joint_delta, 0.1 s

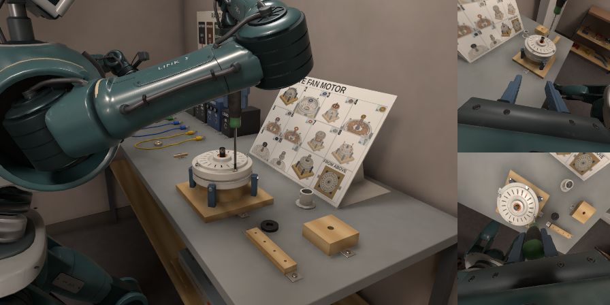R joints 111 28 -83 99 -69 103 -149, 411 -81 266, 0 0 -100, 68 -73 0, 29. L joints 93 104 -90 137 -50 48 -48, 325 230 194, 33 -77 -55, -92 -40 1, 48. Torso joints 323. Base. Camera 50 -731 436, 44 82 -36, 88 -47 0

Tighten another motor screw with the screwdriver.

R504502488503501490607473 B500500500
